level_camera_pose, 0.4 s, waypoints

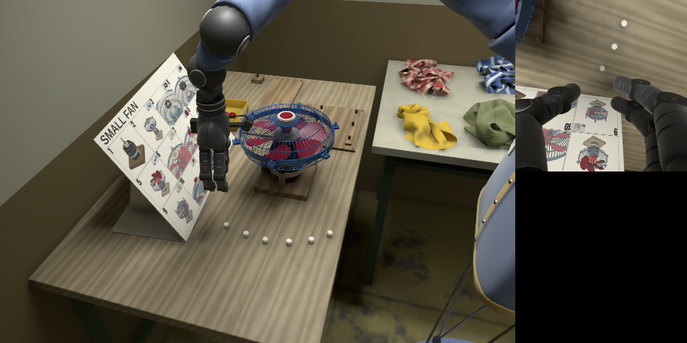R -115 628 774, 0 100 -2, -13 -2 -99, 43, tips 0 -40 177, 15 26 179, -15 25 178. Base. Camera 782, -3 62 78, 100 4 0
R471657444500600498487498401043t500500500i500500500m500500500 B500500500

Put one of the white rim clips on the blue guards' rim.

R470676443499600497486497401024t500515498i500492498m500492498
